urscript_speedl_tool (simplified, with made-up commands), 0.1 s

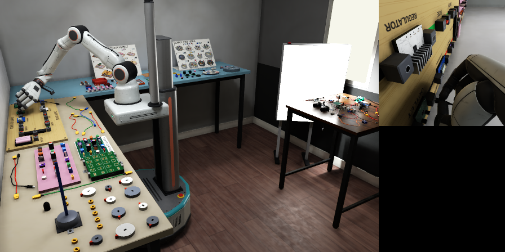R -1058 620 1769, -70 58 -42, 50 -3 -87, 0, tips 21 55 154, 26 79 157, 9 64 89, -14 61 79, -31 59 72. Base. Camera 1516, -1 39 92, 100 2 0

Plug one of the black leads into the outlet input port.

speedl(in_tool([0.016, 0.004, 0.001, 0.00, 0.00, 0.00]), a=5)
rq_move(255)
set_thumb([0.000, 0.000, 0.000])
set_index([0.000, 0.000, 0.000])
set_middle([0.000, 0.000, 0.000])
set_ring([0.000, 0.000, 0.000])
set_little([0.000, 0.000, 0.000])
set_base([0.000, 0.000, 0.00])
